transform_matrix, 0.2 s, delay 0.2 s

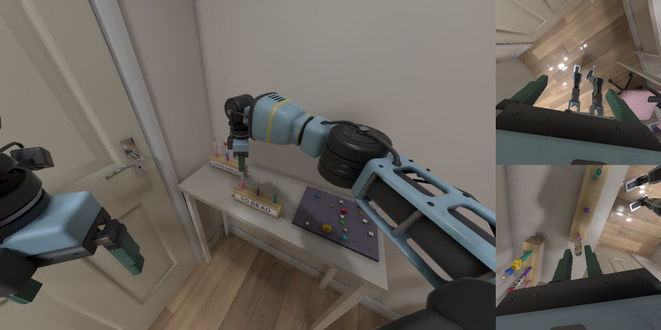R 665 -124 978, 0 0 -100, -96 26 0, 24. L 329 160 1097, 0 0 -100, 0 -100 0, 110. Base. Camera 193 -22 1339, 78 -20 -60, -25 -97 0
right matrix: -0.263 -0.965 0.001 0.665 -0.965 0.263 0.001 -0.124 -0.001 -0.001 -1.000 0.978; gripper: 0.024
left matrix: 1.000 0.001 0.000 0.329 0.001 -1.000 0.000 0.160 0.000 0.000 -1.000 1.097; gripper: 0.110
base: 0.000 0.000 0.000

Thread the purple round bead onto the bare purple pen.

right matrix: -0.263 -0.965 0.002 0.665 -0.965 0.263 0.001 -0.125 -0.001 -0.001 -1.000 0.992
